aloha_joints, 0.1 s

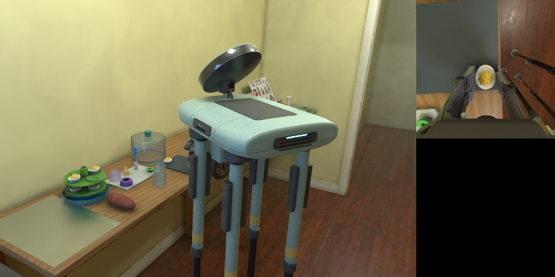R joints 82 97 -71 140 -71 96 -54, 513 -56 36, 0 0 -100, -91 -41 0, 40. Torso joints 616. Base. Camera -940 686 755, 83 -46 -33, -48 -88 3
[1.439, 1.697, -1.244, 2.446, -1.235, 1.677, -0.949, 0.33, 0.616, 0.000, 0.000, 0.000]

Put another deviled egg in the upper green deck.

[1.439, 1.704, -1.226, 2.440, -1.218, 1.684, -0.950, 0.31, 0.616, 0.000, 0.000, 0.000]
